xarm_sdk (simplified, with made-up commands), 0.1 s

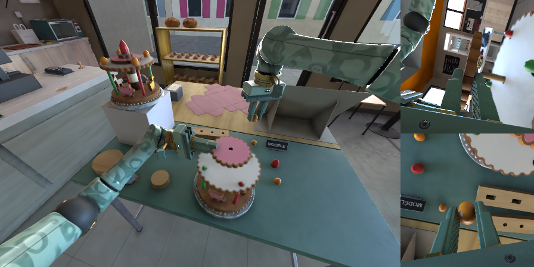R 580 -190 252, 0 0 -100, -18 98 0, 21. L 467 -42 216, -34 -93 9, -3 -9 -100, 13. Base. Head 0 41. Camera 169 0 536, 75 0 -66, 0 -100 0
right.set_servo_cartesian([580.3, -189.8, 252.4, -179.8, 0.1, -169.7])
right.set_gripper_position(165)
left.set_servo_cartesian([466.5, -41.7, 216.5, -84.8, 0.3, 159.9])
left.set_gripper_position(104)
base.move(0.0, 0.0, 0.0)
head.move(-0.1, 41.2)

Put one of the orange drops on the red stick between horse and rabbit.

right.set_gripper_position(151)
left.set_servo_cartesian([466.0, -41.7, 213.4, -84.8, 0.3, 160.6])
left.set_gripper_position(102)
base.move(0.0, 0.1, 0.0)
